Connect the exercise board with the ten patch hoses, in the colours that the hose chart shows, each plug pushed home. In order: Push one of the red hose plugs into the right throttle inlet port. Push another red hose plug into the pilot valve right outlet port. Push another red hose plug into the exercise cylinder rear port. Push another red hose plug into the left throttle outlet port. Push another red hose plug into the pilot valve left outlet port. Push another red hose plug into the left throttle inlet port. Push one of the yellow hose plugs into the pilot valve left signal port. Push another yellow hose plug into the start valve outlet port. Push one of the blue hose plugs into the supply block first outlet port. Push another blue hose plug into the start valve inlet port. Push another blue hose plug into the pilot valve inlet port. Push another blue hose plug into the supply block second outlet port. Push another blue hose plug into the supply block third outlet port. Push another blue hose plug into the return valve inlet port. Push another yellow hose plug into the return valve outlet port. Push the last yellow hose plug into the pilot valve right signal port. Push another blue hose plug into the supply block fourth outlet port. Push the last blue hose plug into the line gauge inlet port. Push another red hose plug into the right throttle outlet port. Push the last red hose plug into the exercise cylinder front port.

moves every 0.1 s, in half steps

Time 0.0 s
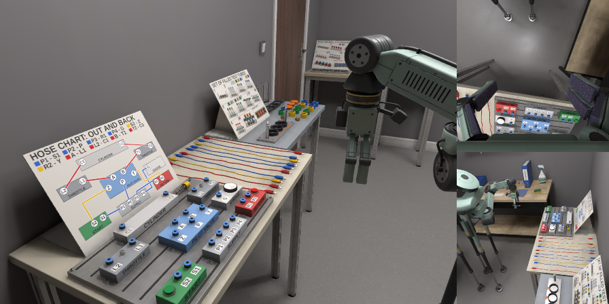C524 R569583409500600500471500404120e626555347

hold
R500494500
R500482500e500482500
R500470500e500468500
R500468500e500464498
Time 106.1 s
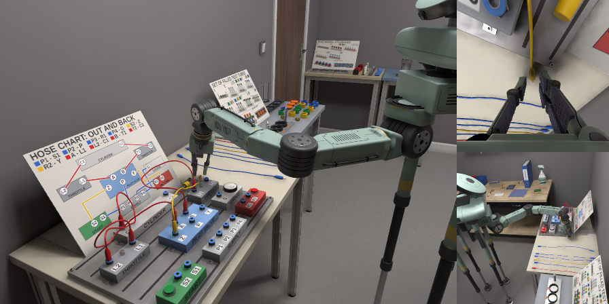C524 R472635516485597521401485501024e544587440

R500516502
R500516502
R500514500
R500508498
hold
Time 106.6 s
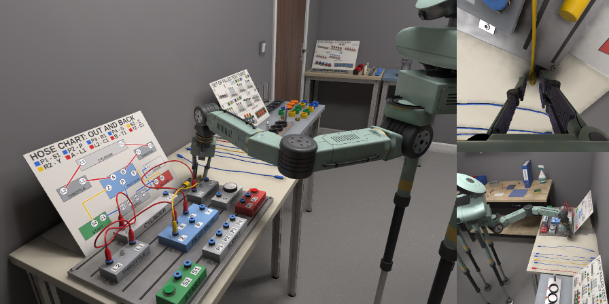C524 R472638516483597518401483499024e544589440

R500500500
hold
R500500500500500500476
hold
hold
hold
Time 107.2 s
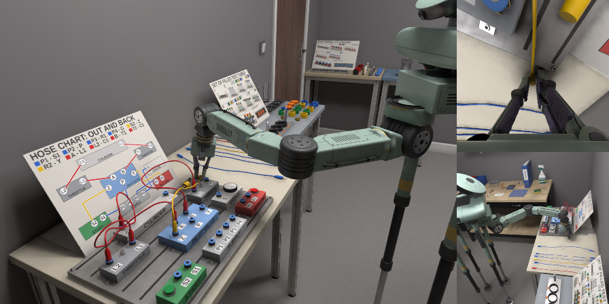C524 R472638516483597518401483499012e544589440

hold
hold
hold
hold
R500496500
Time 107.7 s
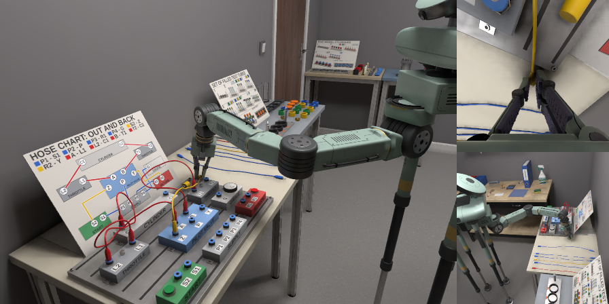C524 R472638516483597518401483499011e544589440

R500480500
R501456496e500472500
R500426478494502499500e502448500
R500406457484504497500
R501398435476506497500
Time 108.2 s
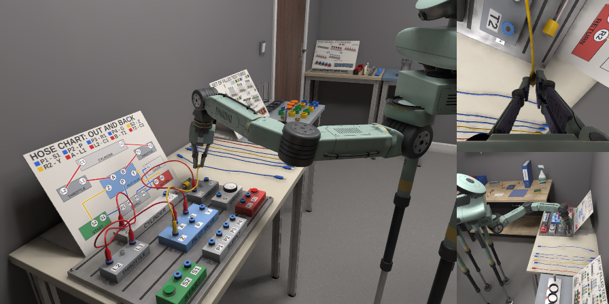C524 R472622510484598512401484502011e545580440

R502398419470506498500
R503412401464508497500e515428499
R502426388460508498500e517430495
R502448380458508498500e521446486
R502462368453510499500e525456476
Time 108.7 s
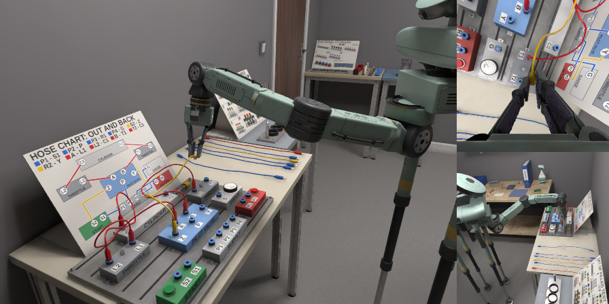C524 R473604486485598485402487513011e549563438

R505476364453510501500e527464467
R505486362453510503500e531470459
R505496364453508503500e533476456
R503502364455508503500e536480454
R503506364454510505500e538484451
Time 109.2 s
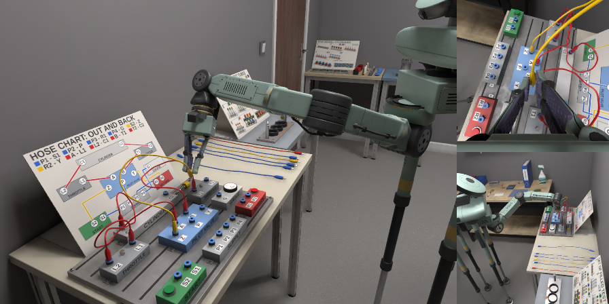C524 R474600447480581445404494526011e557556428

R505510362456510506500e541486449
R505512364458508508500e543488449
R504516368462508509500e542492453
R503524370464508507500e539512449
R503532370466508507500e538532442
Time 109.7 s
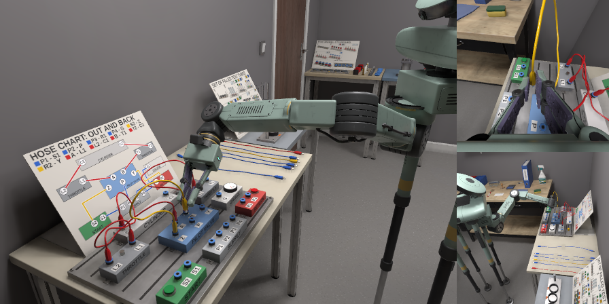C524 R475604416471558424406498534011e568554414

R503548382472506507500e531540447
R502562396476506506500e524536460
R497562414485504505500
R492554429493502503500
R488536447
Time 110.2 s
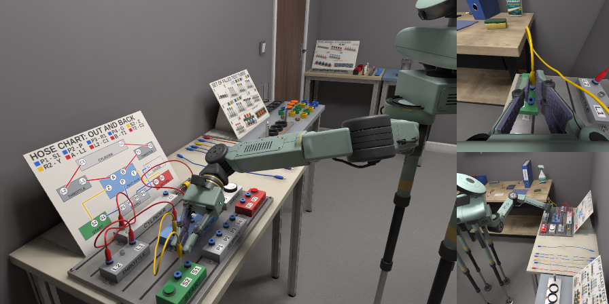C524 R474619389466543416407501538011e573564405

R489520463
R491508482
hold
hold
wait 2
R502504502
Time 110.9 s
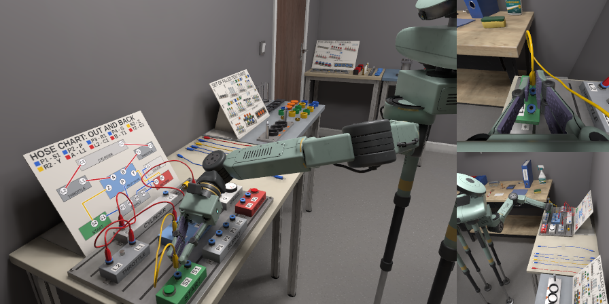C524 R473620385466543416408500538011e573566404

R501508504
R503512507
R501512506
R500512500
R499512496
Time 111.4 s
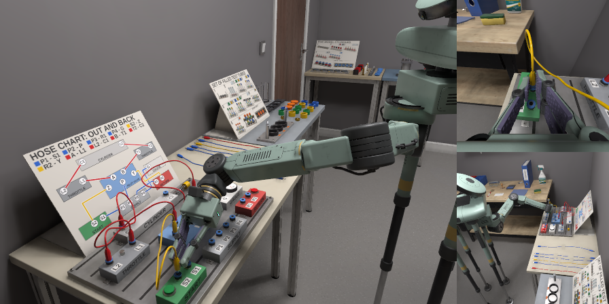C524 R473623386466543416407500538011e572567404

R499516496
R500520500502500498500
R502526498505500497500
R502528498505500495500
R502526498500500498500
